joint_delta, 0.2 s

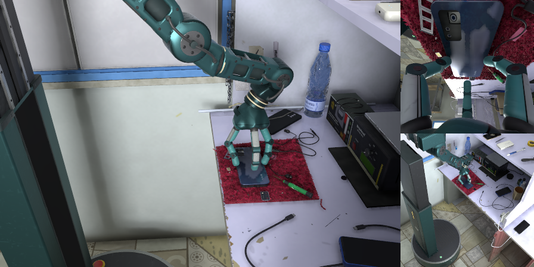R joints -17 33 37 8 -103 53, 446 67 41, 0 -41 -91, 87 -44 20, 66, tips 0 -44 152, 39 23 152, -31 18 151. Torso joints 781. Camera 280 -698 628, 3 84 -54, 100 -5 -2

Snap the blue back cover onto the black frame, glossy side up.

R499534405496556495485t500506499i493496499m499500500
